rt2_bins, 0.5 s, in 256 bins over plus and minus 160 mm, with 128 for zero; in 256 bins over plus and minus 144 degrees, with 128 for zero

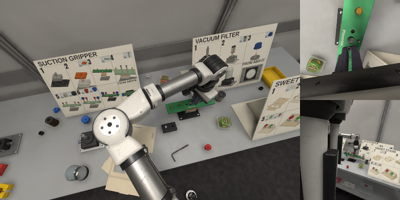R 571 -356 96, 0 0 -100, 100 -1 0, 9. Base. Camera 445 -16 655, 41 -27 -87, -60 -80 -4

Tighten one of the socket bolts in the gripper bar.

0 125 130 128 128 128 73 255 128 128 128
